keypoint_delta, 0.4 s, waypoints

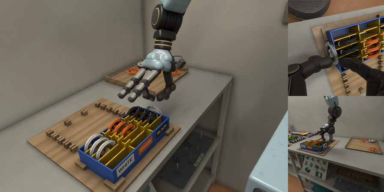R 21 371 630, -18 92 -34, -77 -35 -54, 13, tips 0 -20 158, 30 125 157, 0 17 160, -30 124 158. Base. Camera 1339, -3 49 87, 100 5 0

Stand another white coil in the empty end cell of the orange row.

R490491479501509544508512522t500500500i500501500m500500500r500500500 B500500500
